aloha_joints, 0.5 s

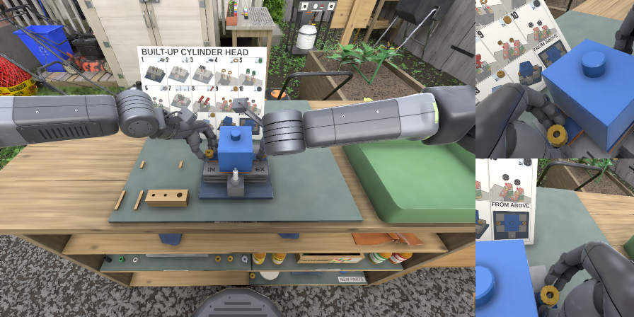R joints 105 30 -105 118 55 -85 134, 462 -74 98, 20 27 -94, 82 -58 0, 25, tips 15 26 125, 24 66 125, 7 66 125, -10 41 58, -22 40 52. L joints 109 46 -113 111 80 -37 57, 461 83 94, -13 -32 -94, -93 36 1, 24, tips 16 -27 125, 24 -66 125, 6 -66 125, -9 -40 58, -22 -39 53. Torso joints 271. Base. Head 0 45. Camera 73 -1 493, 68 0 -73, 0 -100 0
[1.897, 0.801, -1.968, 1.933, 1.395, -0.653, 1.004, 0.25, 0.016, -0.027, 0.125, 0.024, -0.066, 0.125, 0.006, -0.066, 0.125, -0.009, -0.040, 0.058, -0.022, -0.039, 0.053, 1.829, 0.526, -1.834, 2.065, 0.953, -1.489, 2.347, 0.26, 0.015, 0.026, 0.125, 0.024, 0.066, 0.125, 0.007, 0.066, 0.125, -0.010, 0.041, 0.058, -0.022, 0.040, 0.052, 0.271, 0.000, 0.000, 0.000, 0.000, 0.787]

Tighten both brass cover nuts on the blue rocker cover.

[1.822, 0.662, -1.845, 2.105, 0.910, -1.286, 2.105, 0.27, 0.016, -0.026, 0.125, 0.024, -0.066, 0.125, 0.006, -0.067, 0.125, -0.009, -0.040, 0.060, -0.021, -0.039, 0.055, 1.849, 0.763, -1.889, 2.011, 1.103, -0.843, 1.453, 0.24, 0.015, 0.027, 0.124, 0.024, 0.065, 0.125, 0.007, 0.066, 0.125, -0.010, 0.041, 0.057, -0.022, 0.040, 0.051, 0.272, 0.000, 0.000, 0.000, 0.001, 0.787]
